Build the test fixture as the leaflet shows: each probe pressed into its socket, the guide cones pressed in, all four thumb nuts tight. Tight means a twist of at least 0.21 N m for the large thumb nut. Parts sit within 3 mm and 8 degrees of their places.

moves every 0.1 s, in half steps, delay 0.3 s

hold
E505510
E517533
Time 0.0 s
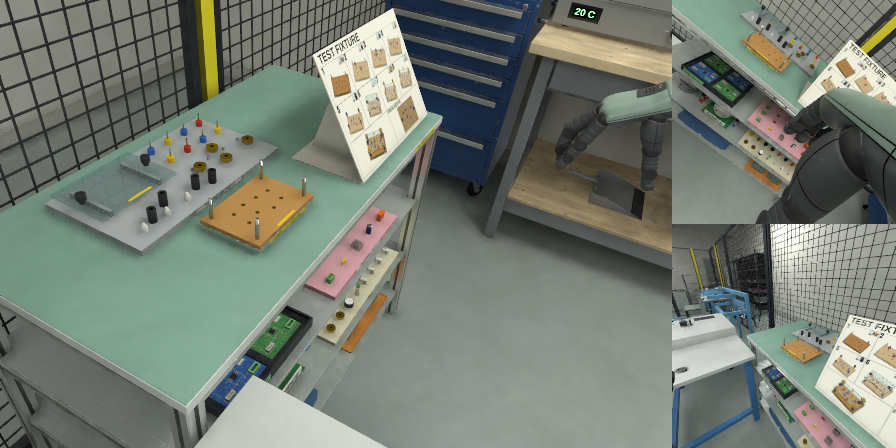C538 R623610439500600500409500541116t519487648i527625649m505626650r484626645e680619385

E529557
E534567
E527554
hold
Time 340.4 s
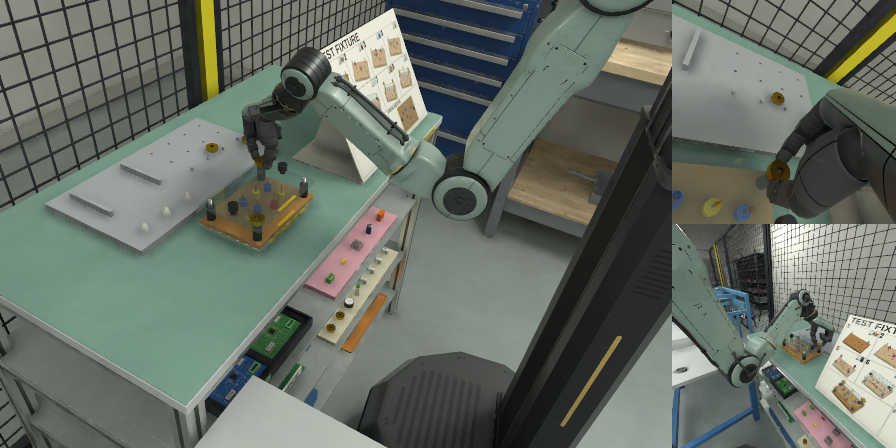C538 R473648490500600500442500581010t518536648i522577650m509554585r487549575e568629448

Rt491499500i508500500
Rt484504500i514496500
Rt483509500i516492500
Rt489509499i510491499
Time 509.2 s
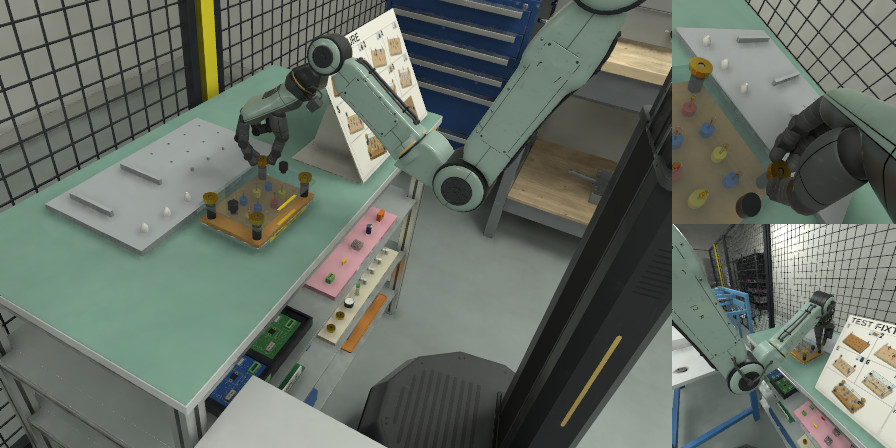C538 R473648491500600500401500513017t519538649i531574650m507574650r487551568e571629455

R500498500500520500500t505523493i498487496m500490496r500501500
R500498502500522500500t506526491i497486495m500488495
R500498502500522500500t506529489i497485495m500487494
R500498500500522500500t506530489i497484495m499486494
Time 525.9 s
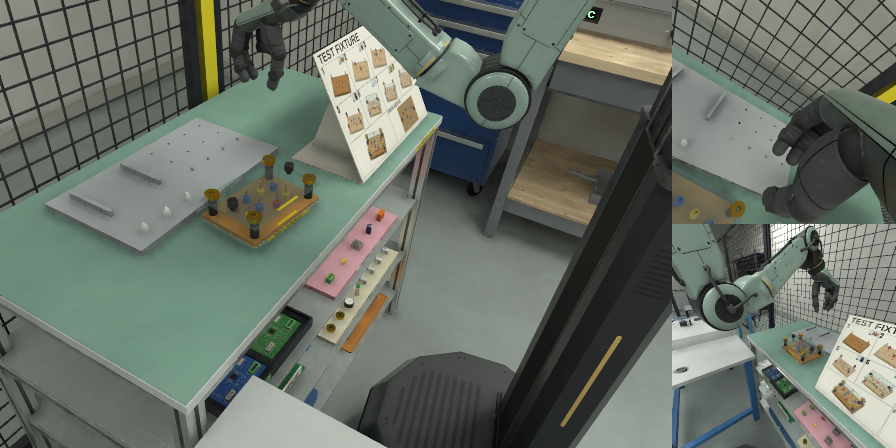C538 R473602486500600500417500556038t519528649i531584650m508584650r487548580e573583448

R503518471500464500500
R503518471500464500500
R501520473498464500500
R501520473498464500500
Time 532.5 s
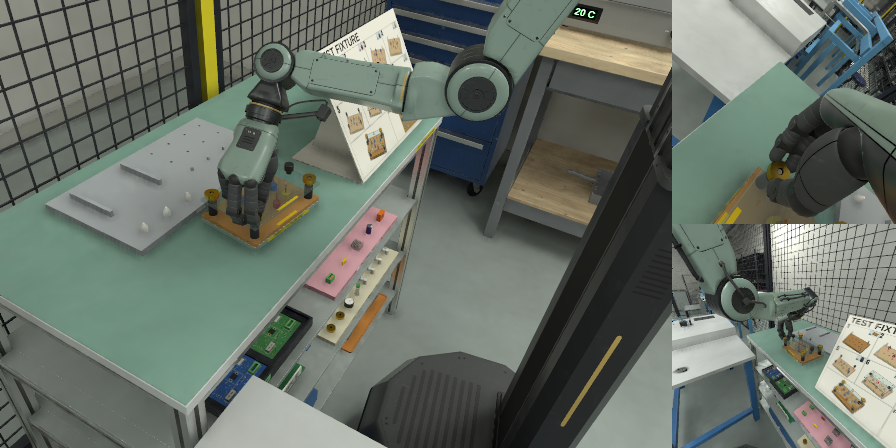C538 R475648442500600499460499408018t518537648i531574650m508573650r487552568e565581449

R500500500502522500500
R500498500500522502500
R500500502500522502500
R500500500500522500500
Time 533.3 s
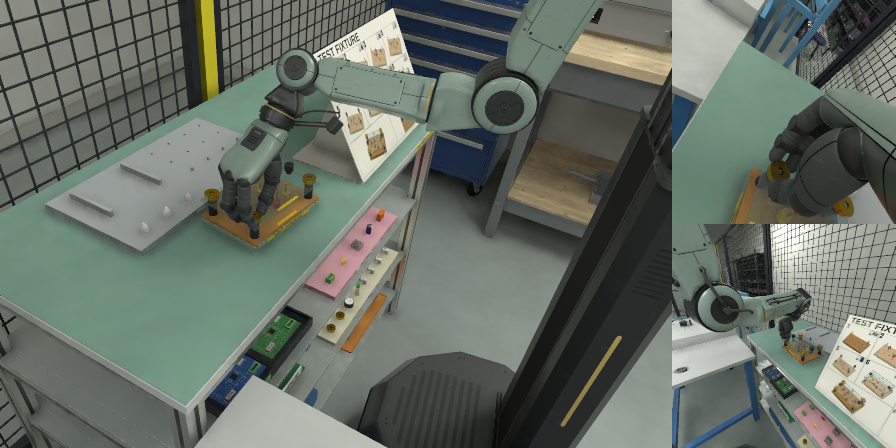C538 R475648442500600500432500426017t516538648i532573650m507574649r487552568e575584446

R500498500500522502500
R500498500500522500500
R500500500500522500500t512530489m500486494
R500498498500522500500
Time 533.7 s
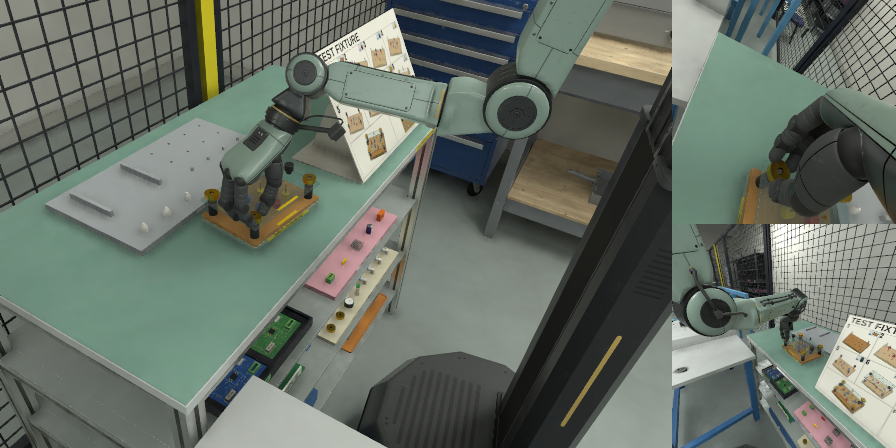C538 R475648442499600500421499438017t516538648i532573650m507574650r487552568e580585445

R500498498500524500500
R500500498500524500500
R500498498502522500500t514530488i496484494
R500498500502522500500
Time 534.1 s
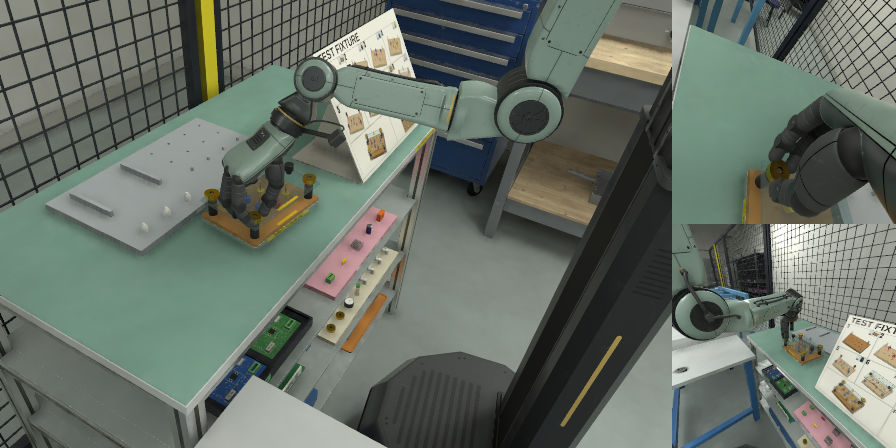C538 R475648442500600500412499452016t515538648i532573650m507573649r487552568e584585443

R500500500500522502500t509530489i496486495
R500500500500522502500
R500498500500522500500
R498500502500518500500
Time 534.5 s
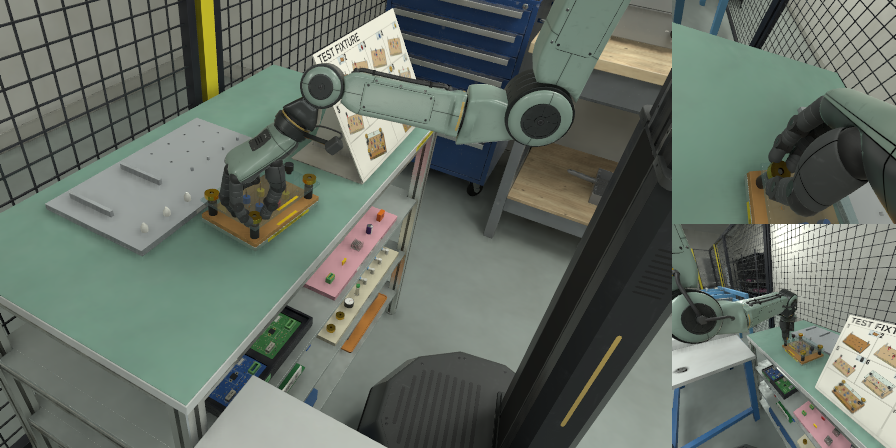C538 R475648442500600500405500468015t520538648i532572650m508573650r487552568e587586442

R498500502500510500500
hold
hold
Rt507523492i497489496m500489495
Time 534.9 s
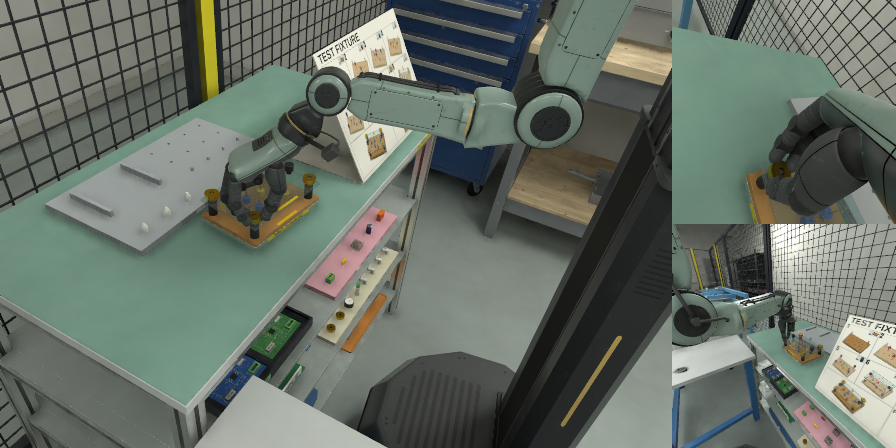C538 R475648441499600500402499482016t519538648i531572650m508574650r487552568e590586441

Rt502508498i499496499m500496499
Rt500499500i500501500m500501500
hold
Rt501500500i500501500
Rt501500500i500501500m500501500
Rt501498500i499503500m500503500
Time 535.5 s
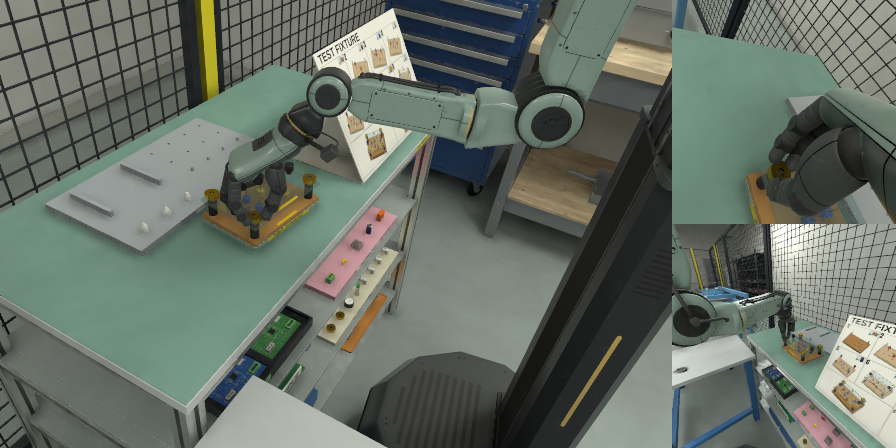C538 R475648441499600500401499483018t518537649i532572650m508575650r487552568e590586441

R500500500t501494500i499507500m500507500r500499503
Rt501491500i499511499m500508500r500497507
Rt500494500r500497508
Rt500498500i500504500r500499507
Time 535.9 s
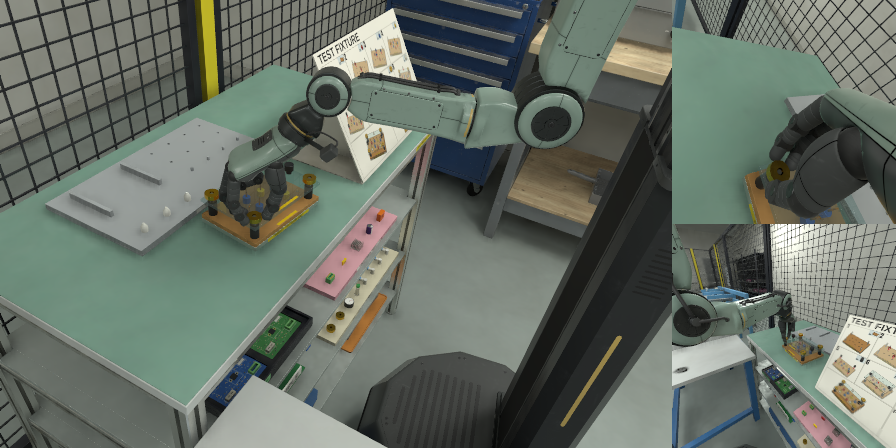C538 R475648442499600500401499483024t519534649i532576650m508578650r487552568e590586441

Ri500500501r500500505
hold
Ri500499500
Rr500500501
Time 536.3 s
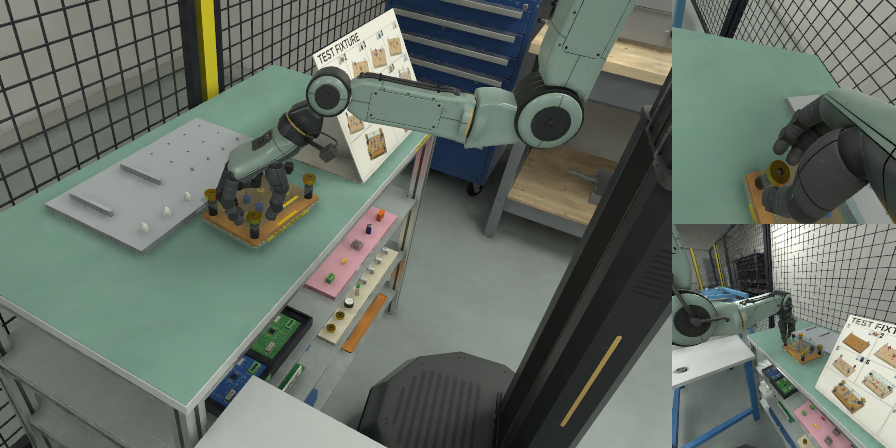C538 R475648442499600500401499484039t519528649i531586650m508585650r487549577e590586441

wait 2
R500480500
R500460500
R502458500
R502468500
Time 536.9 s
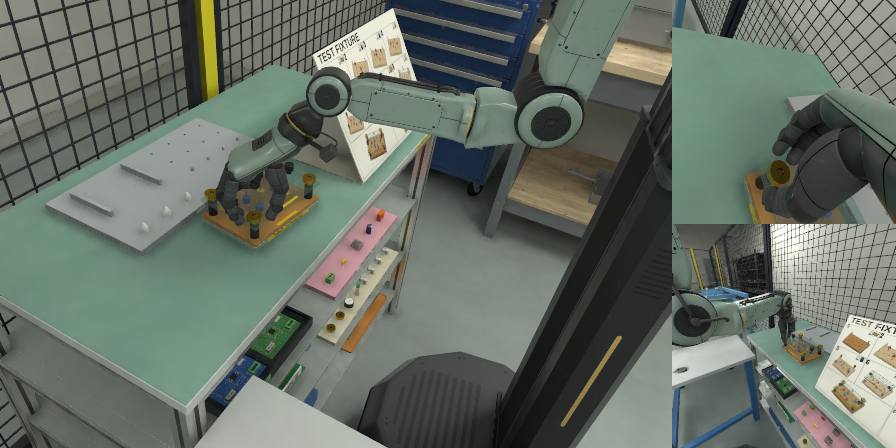C538 R475647442500600500401500483038t520528649i531584650m508585650r487549580e590586441

R500482500
R498494500
hold
hold
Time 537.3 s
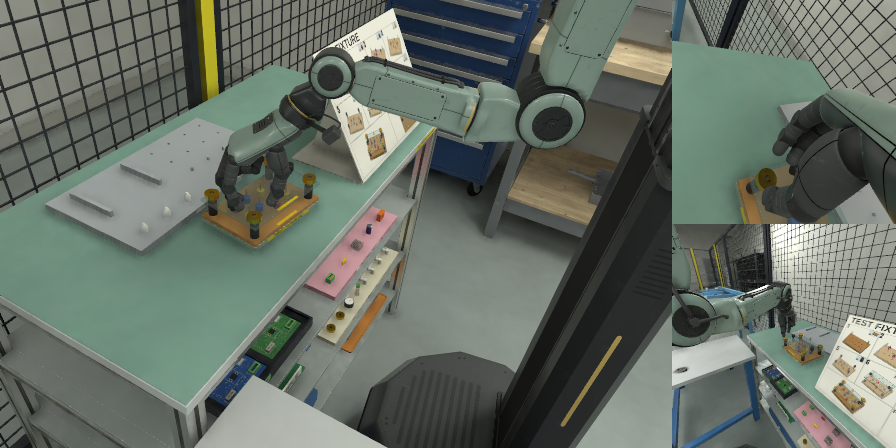C538 R476639442499600500401499483038t520528649i531584650m508585650r487549580e590586441

R500498500
hold
Re498514500
Re498528500
Re498532500
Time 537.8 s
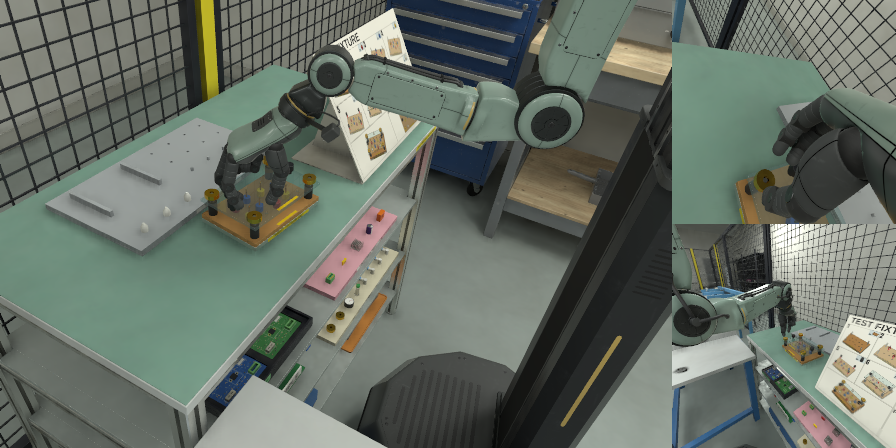C538 R475638442499600500401499483038t520528649i531584650m508585650r487549580e590586441

Re496526501
R500500500e496520501
hold
hold
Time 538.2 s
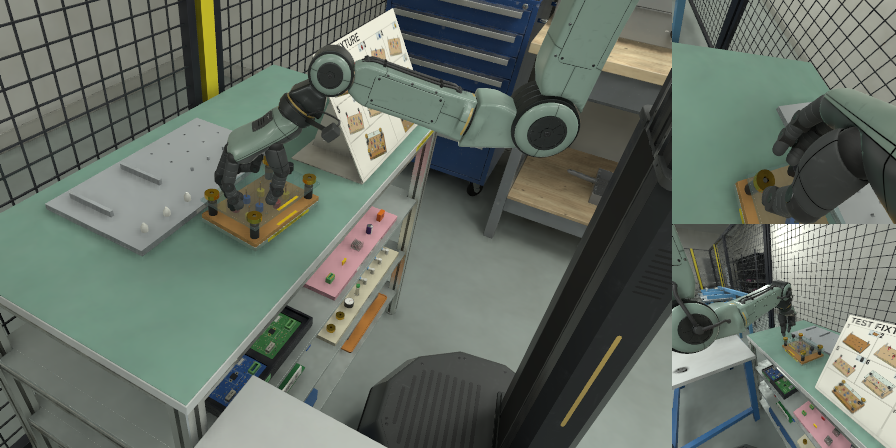C538 R475639442499600500401499483038t520528649i531584650m508585650r487549580e590591441

hold
hold
hold
Rt500498500i500503501m500498499
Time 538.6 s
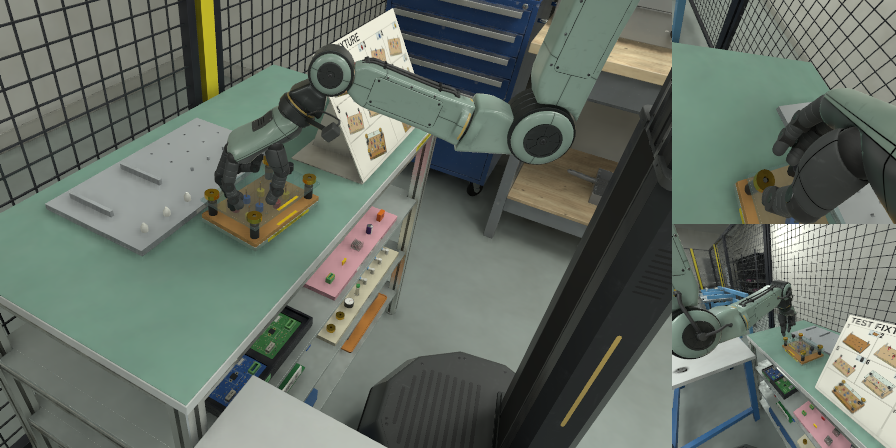C538 R475638442499600500401499483038t520528649i531584650m508585650r487549580e589593441

Rt499488502i497515503m499485489
Rt499474502i495524502m499471468
Rt500467500i492529499m500473453
Rt501472497i493526496m501486461
Ri494515496m501496477
Rm501498490
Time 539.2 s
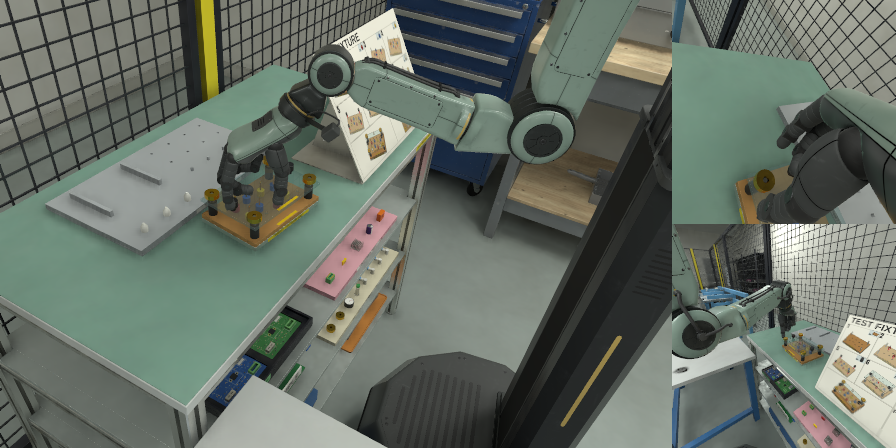C538 R475639442499600500401499483055t519509651i527605653m506560626r487549580e589593441

Rm500499493
Rm500501495
hold
hold
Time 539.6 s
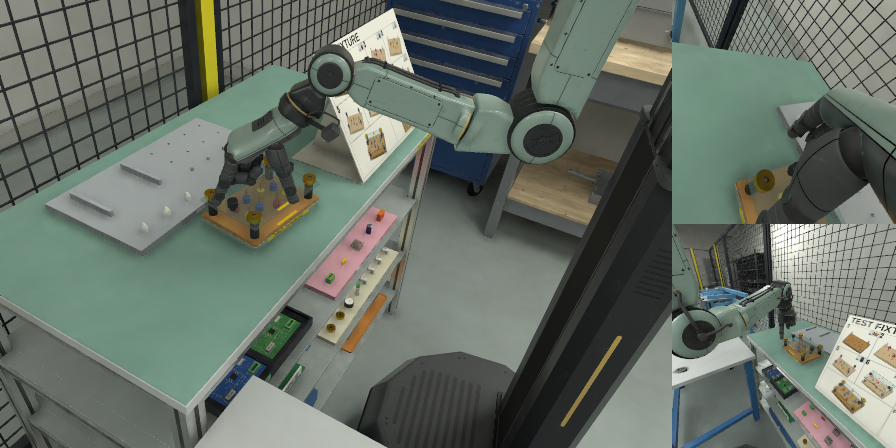C538 R475639442499600500401499483081t519488648i520623649m508551593r487549580e589593441

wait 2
R484502513500502500500t500506501i500497501
R466506526500506500500t500510501i500494501
R446508538500508500500t500512501i500491501
R434510549500510500500t500511500i500490500
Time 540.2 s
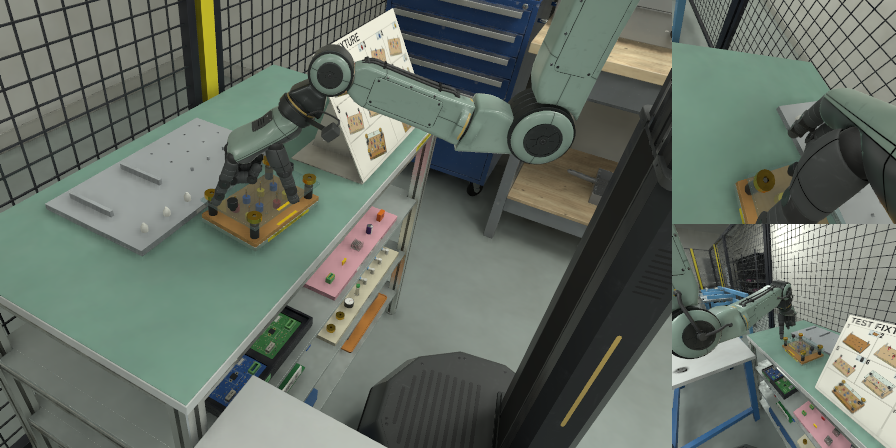C538 R475639442499600500401500483082t520487648i520624649m508553589r487549580e589593441

R425510556500512500500t500510500i500491500
R421510557500512500500t500510500i500490500
R421510559502512500500t500509496i500490497
R421512559502512502500t500511488i499489491
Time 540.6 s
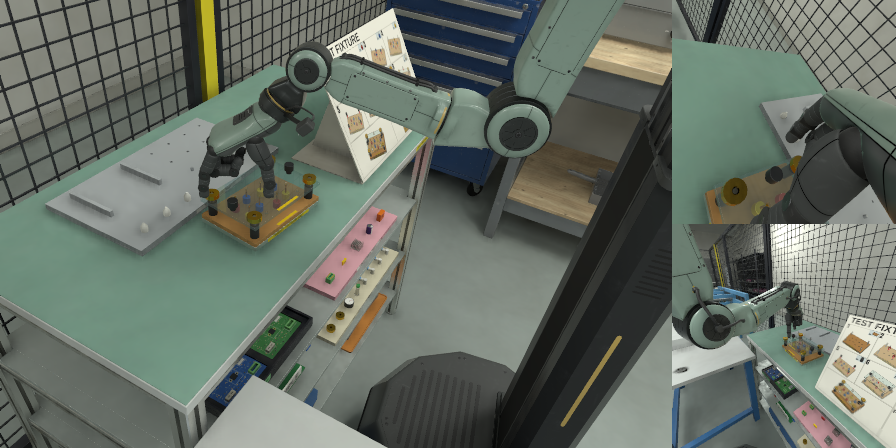C538 R464640450500600500401500489063t520501649i520613650m508553589r487549580e578592444

R430514553502512502500t501510484i500490486
R441514543500510502500i502491484
R461516529500508502500t502506491i503492489
R480518516t502507495i502491495
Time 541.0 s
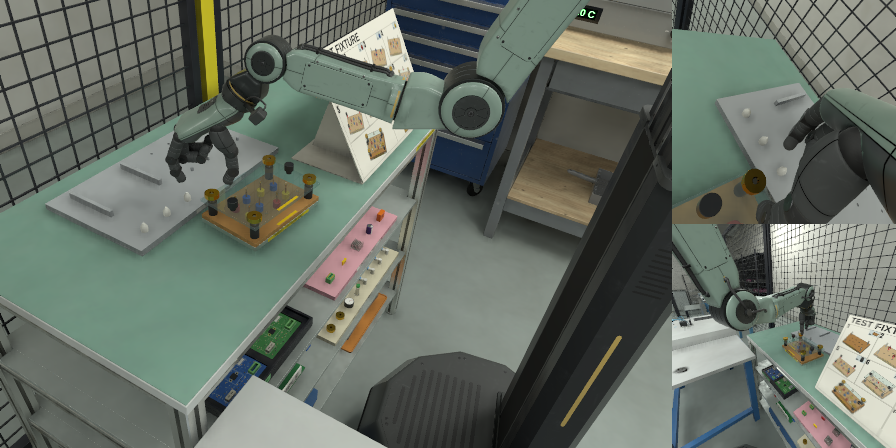C538 R447643463501600500400501498042t520515644i520598646m508553589r487549580e560587449

R493512505t501510497i501491499
R498504500t500509499i500495500
Ri501496500
Rt500501500
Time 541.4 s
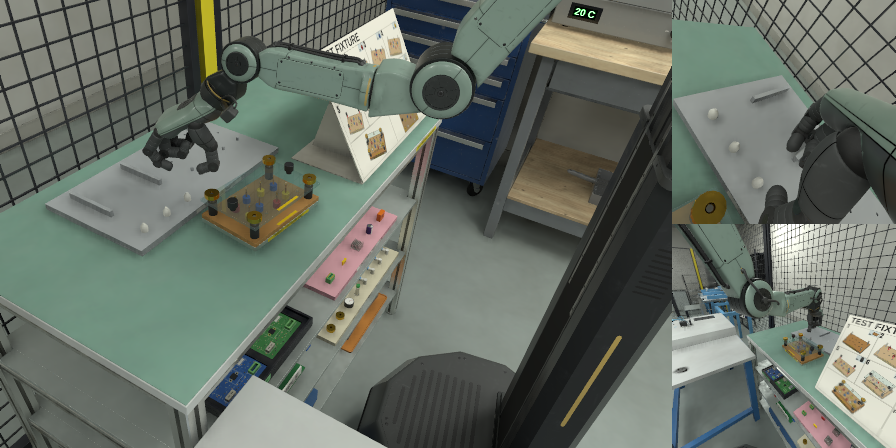C538 R437647470501600499400501504027t522524630i522586630m508553589r487549580e550582452

Ri500498500
Rt500501500
R500504500t500501499i500496499r500500499
R500520500t500502500i500499500r500499500
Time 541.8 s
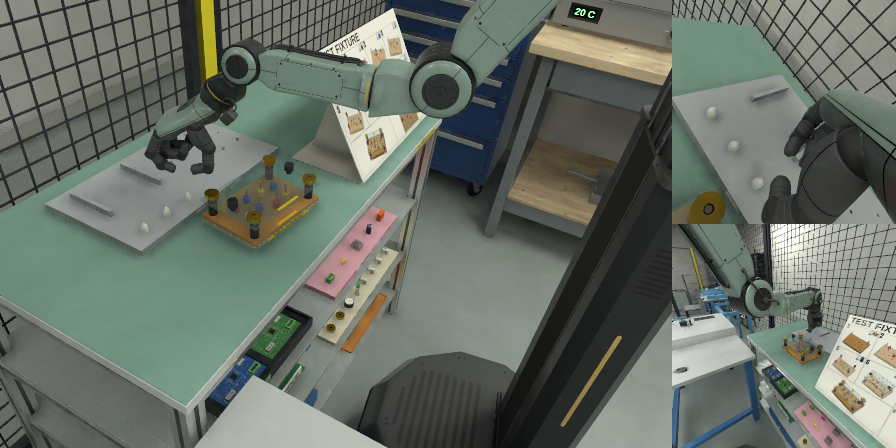C538 R437647470500600500400500504015t522533629i524580630m508553589r487549580e550582452

R500540500t500501500
R500556500i500502500r500500501
R500560500i500501500
R500548500
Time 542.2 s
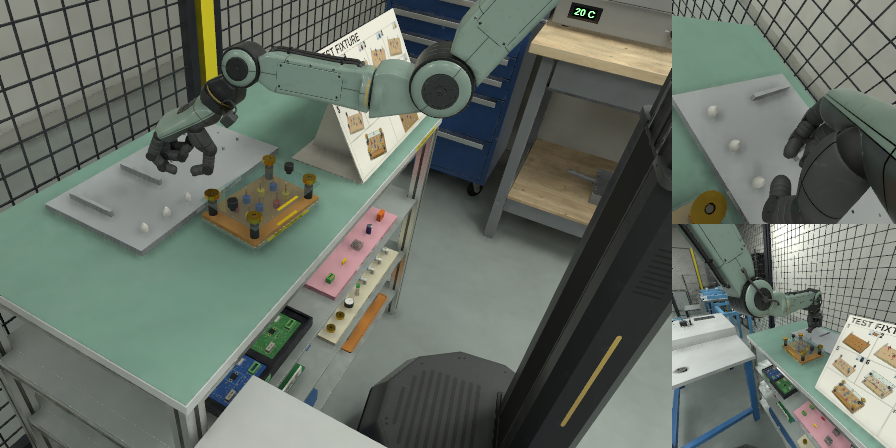C538 R437649470500600500400500504013t522533628i523577630m508553589r487548579e550582452

R502532500
R502514500
hold
hold
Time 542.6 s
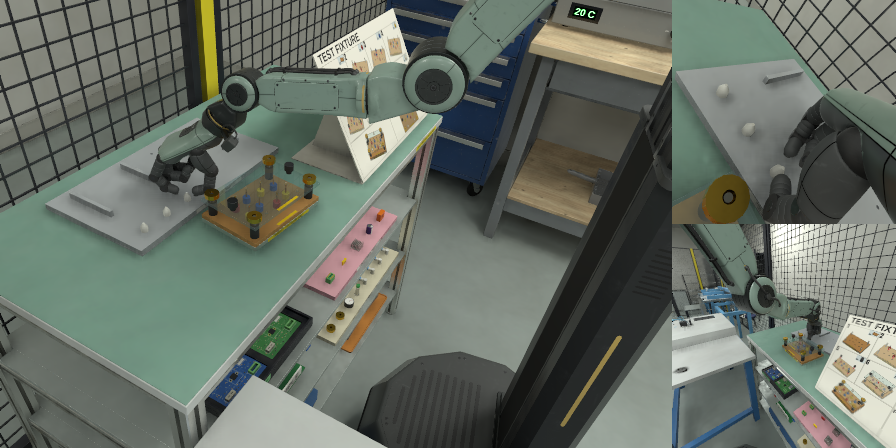C538 R437662470501600500400501504013t522534629i523579630m508553589r487548580e547580453

hold
hold
R498500500
hold
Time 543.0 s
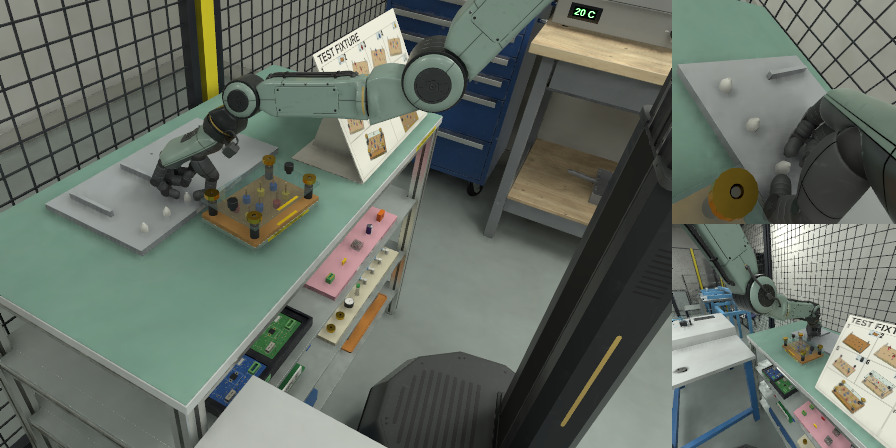C538 R437663470500600500400500504013t522534629i523579630m508553589r487548580e547580453

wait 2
R500502500
Rt500502500i500499500
Rt500505500i500495500
hold
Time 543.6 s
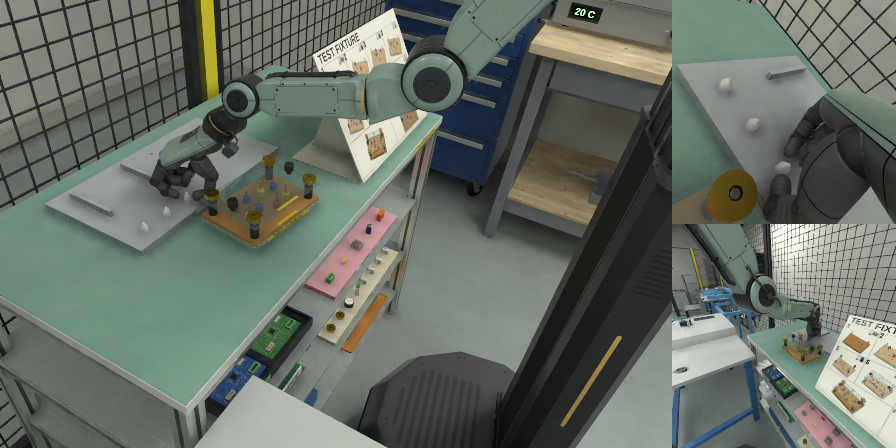C538 R437663470500600500400500504013t522534629i523579630m508553589r487548580e547580453

Ri501495500
Ri501495500
Rt500501500i501495500
Rt500502500i500495500
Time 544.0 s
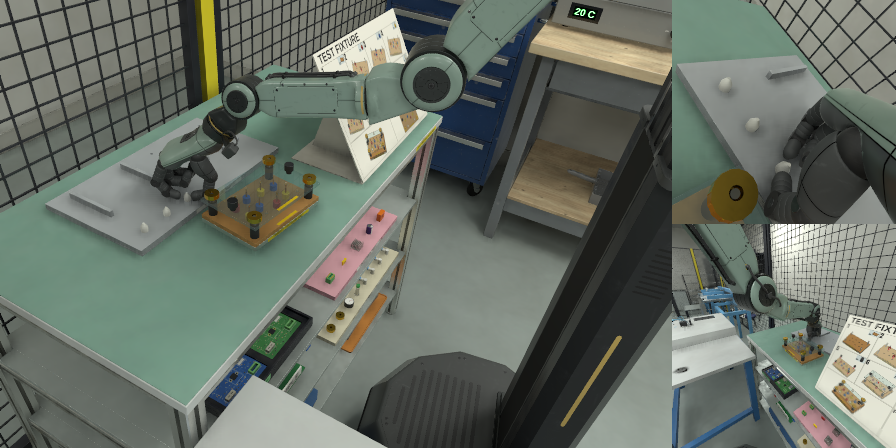C538 R437664470500600500400500504007t522538629i524575630m508553589r487548580e546580453

Rt500503500i500495500
Rt500500499i500499499r500500499
Rt500502498i500498498m500500498r500500497
Rt501505497i501496497m500500496r500500496
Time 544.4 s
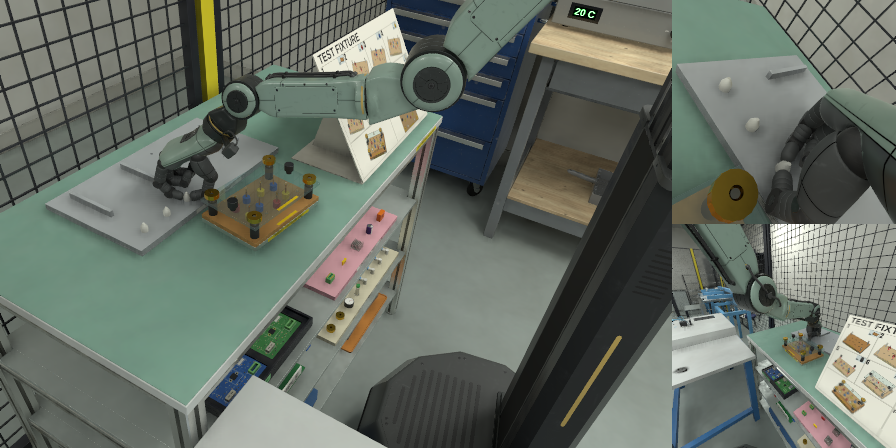C538 R437664470500600500400500504003t522540629i525570631m508553589r487548580e547580453

Rr500500496
Rt501506498i501495498m500500496r500500496
Rm500500496r500500497
Rt500505498m500500496r500500497
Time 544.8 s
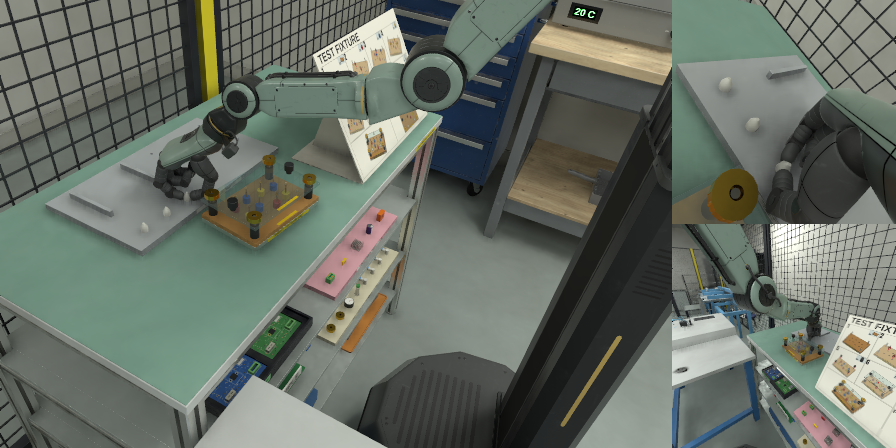C538 R437664470500600500400500504002t522540628i524569630m508553587r487548577e547580453

Ri501494498m500500496r500501497
Rm500500496r500501497
R500498500r500501497
R500486500m500500497r500501497
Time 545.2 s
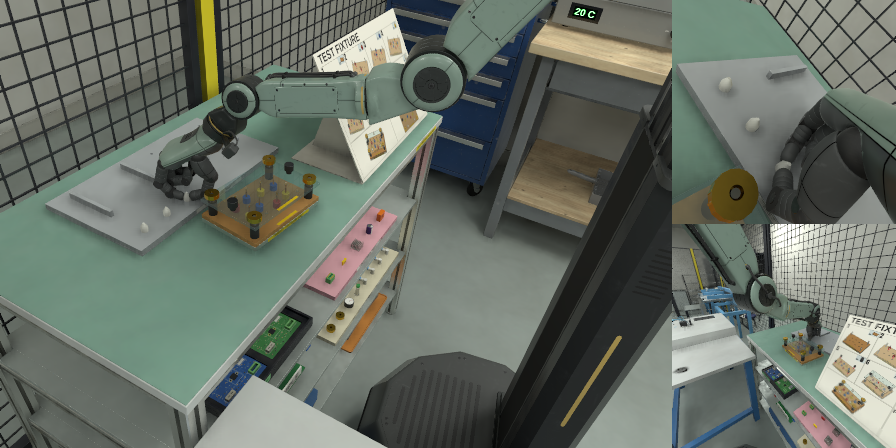C538 R437664470500600500400500504001t523541628i525569630m508553582r487548573e547580453

R500470502
R502452502m500501498r499501498
R508440501500504500500
R529440505500510500500
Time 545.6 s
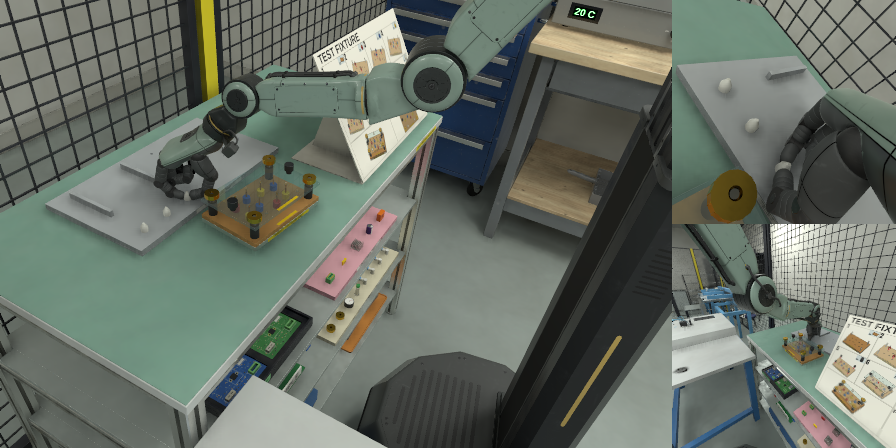C538 R437662470500600500400500504001t522541628i525568631m508553578r487550569e547580453

R550446509500514500500
R567454512500518498500
R580460514500522498500
R580470516500524498500
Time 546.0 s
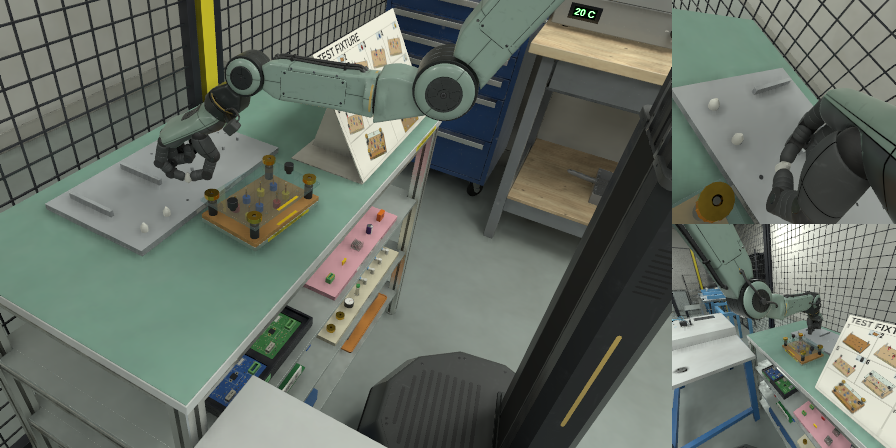C538 R440650471499600500400499508002t522540628i525568631m508554576r486551567e553584452

R574478515500522498500
R555492510500516498500
R534508506502510498500
R515512503
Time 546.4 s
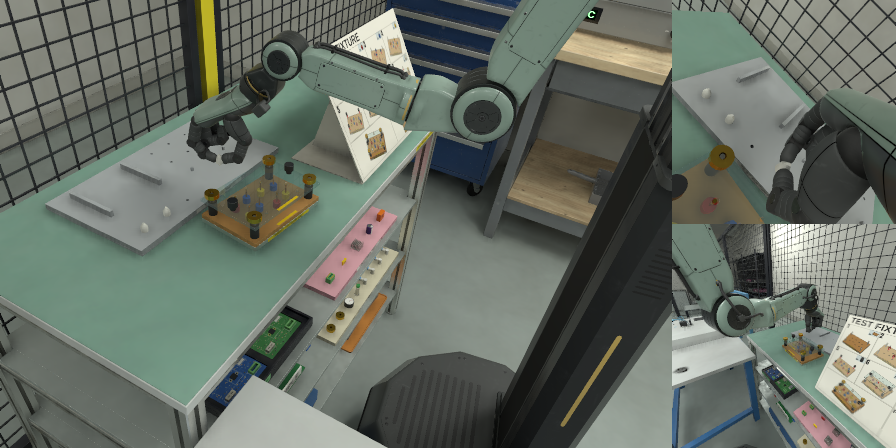C538 R456641474499600500403499523002t522540628i525568631m508554576r486551567e570590448

hold
R500502500500500498500
hold
hold
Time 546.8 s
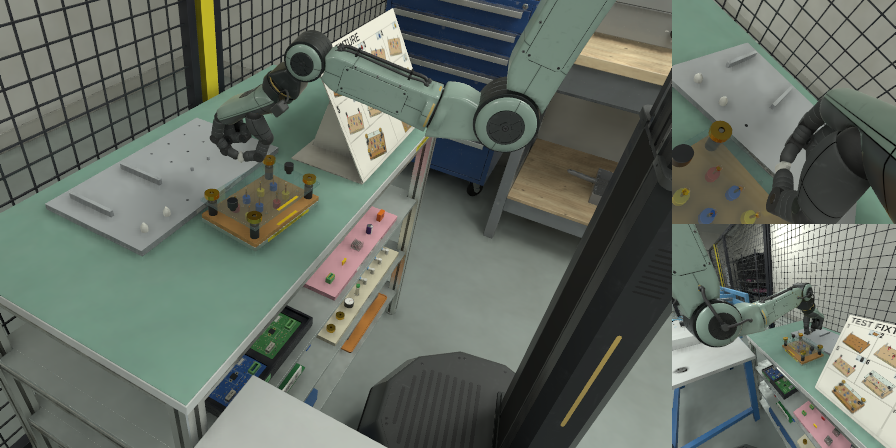C538 R464641475499600501405499531002t522540628i525568631m508554576r486551567e577592446

R502508500500500498500
R500524502497500496500
R500534502497500494500
R500540502497500494500
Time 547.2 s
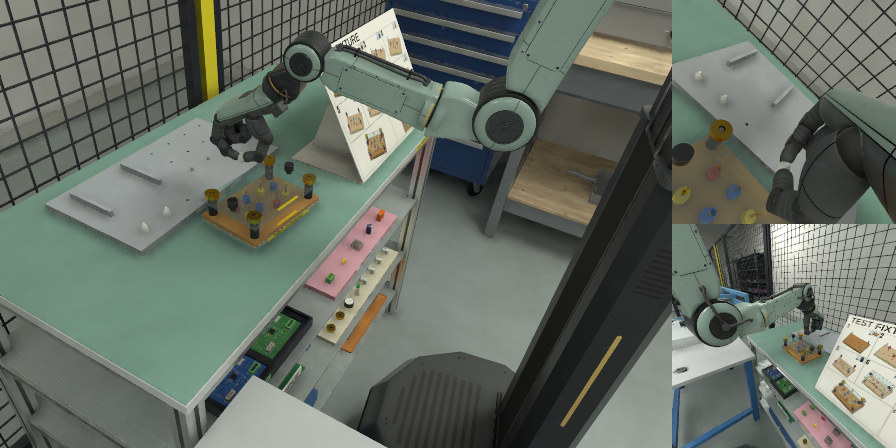C538 R464641475500600501405500531002t522540628i525568631m508554576r486551567e577591446

R500534500
R500522500
R502514500500500500500
R502510500
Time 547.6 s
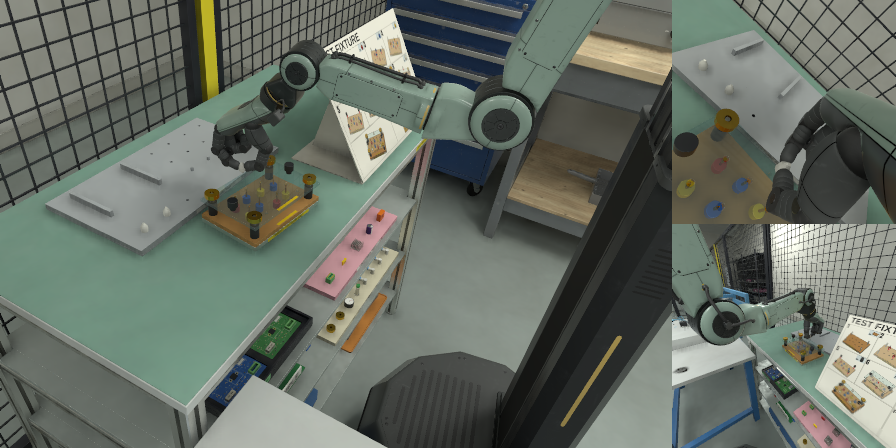C538 R465648475504600498405504531002t522540628i525568631m508554576r486551567e575591447

R502508500
hold
hold
R502506500
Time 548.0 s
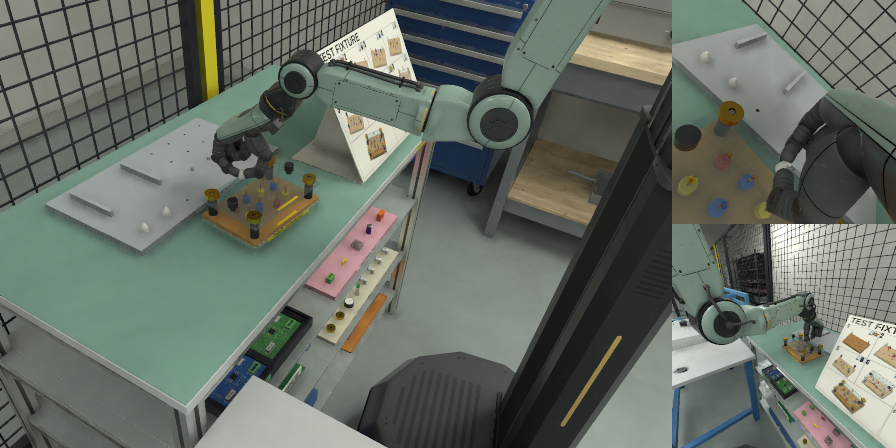C538 R465651475504600498405504531002t522541628i525568631m508554576r486551567e575591447

R504510499t501508497i501492495r500501501
R506514499t502510497i502490494
Rr500501500
R504512497
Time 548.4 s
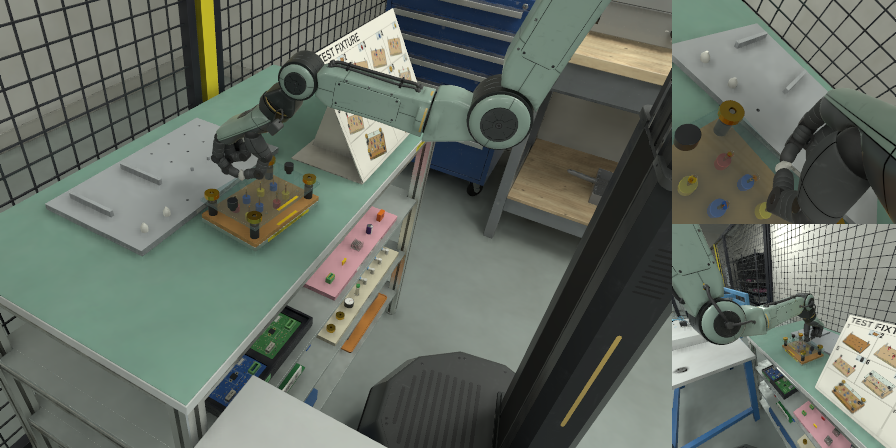C538 R465652475504600498405504531001t522541628i525568631m508554576r486551567e575591447

hold
hold
R506514497
R506518497
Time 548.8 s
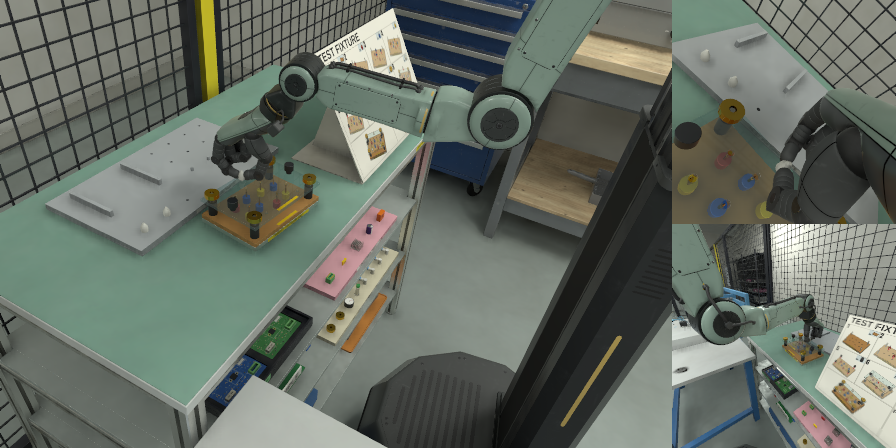C538 R465652476504600498405504531001t522541628i525568630m508554576r486552568e575591447

R506518497
hold
hold
R504508499
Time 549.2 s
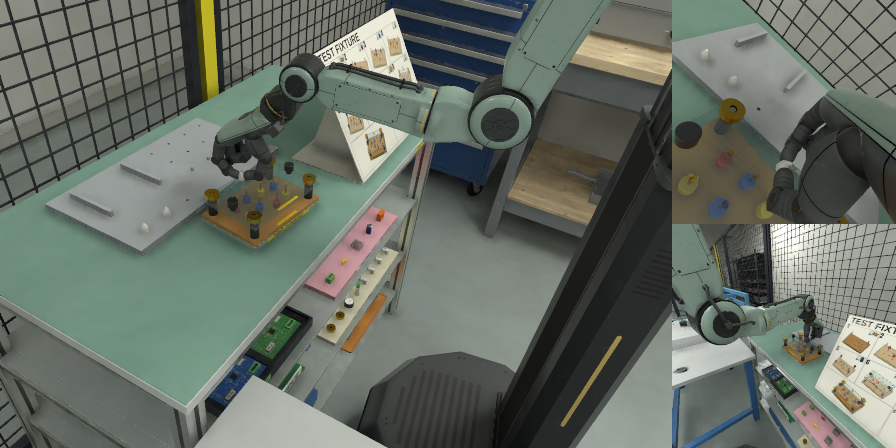C538 R465653476503600498405504531001t522541627i525568630m508554576r486552567e575591447

R502502500t501507498i501491496
R500502500t500502499i500497499
Rt500499500i500500499
Ri500501500
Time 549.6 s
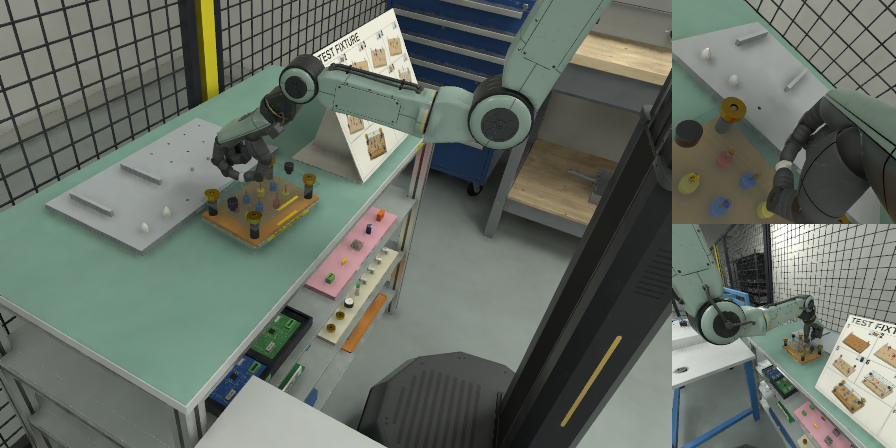C538 R465653475504600498405504531001t522541628i525569630m508554576r486552567e575591447

Rt500499500i500501500
Ri500501500
Rt500497500i500504500
Rt500493501i499510500m500499504r500498503
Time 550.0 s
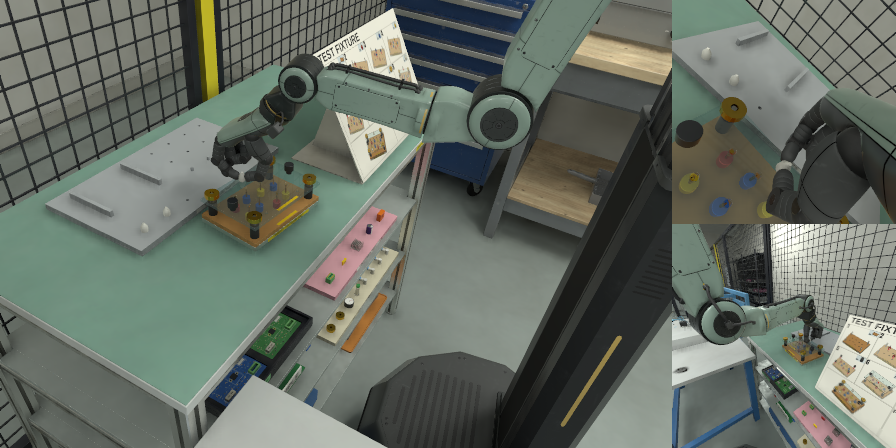C538 R465653475504600498405505531004t522539628i525570630m508554576r486552567e575591447

Rt501492501i499511500m500500507r501497507
Rt500496501i498509501m500500507r501497508
Rt500501500i499506501m500500507r500499507
Ri500500501m500499506r500500505
Ri500497500m500499505
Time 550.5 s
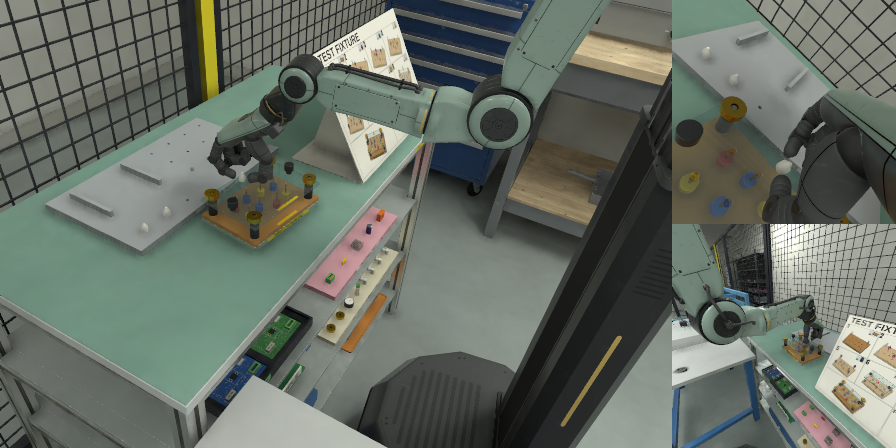C538 R465653475504600498405505531015t522532629i524579629m508553581r486549572e575591447

Ri500496500r500500502
hold
R500496500m500500501
R500480500
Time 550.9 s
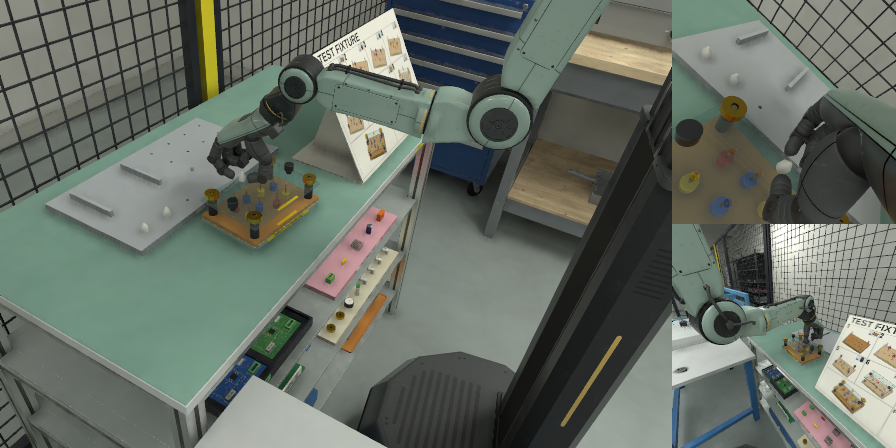C538 R465653475504600498405505531013t522534628i523580630m508552588r487549579e575591447

R504460499500498500500
R511438496500490500500
R510430490500484500500
R477450476500486502500
